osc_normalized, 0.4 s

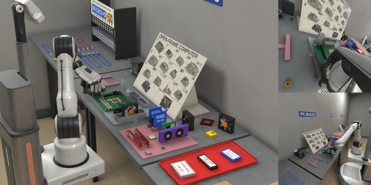R 389 382 821, 0 0 -100, 61 -79 0, 5, tips 25 47 155, 25 84 156, 9 63 99, -14 59 88, -31 58 80. Base. Camera -632 -1629 1888, 50 76 -42, 83 -55 0

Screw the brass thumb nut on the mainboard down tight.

[0.000, 0.000, 0.000, 0.000, 0.000, 0.000, 1.00, -0.090, 0.041, -0.004, 0.086, -0.038, -0.002, 0.000, 0.000, 0.000, 0.000, 0.000, 0.000, 0.000, 0.000, 0.000, 0.000, 0.000, 0.000]
